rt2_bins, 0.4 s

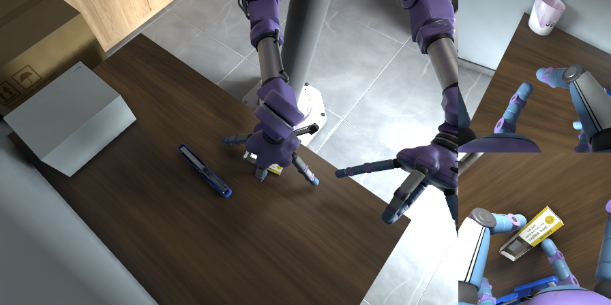R 663 -180 19, 0 0 -100, 89 -45 0, 42, tips 0 -31 178, 141 0 162, 0 30 178, -146 0 158. L 843 73 146, 71 -59 -40, 4 -52 85, 16, tips 0 18 179, 146 0 157, 0 -18 179, -146 0 157. Camera 973 -255 783, -41 -5 -91, -2 100 -5

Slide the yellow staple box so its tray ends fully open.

0 128 128 128 128 128 128 231 128 133 128 128 128 128 128 125 128 128 128 127 128 128 128 128 128 128 234 128 128 128 128 128 128 128 128 128 128 128 128
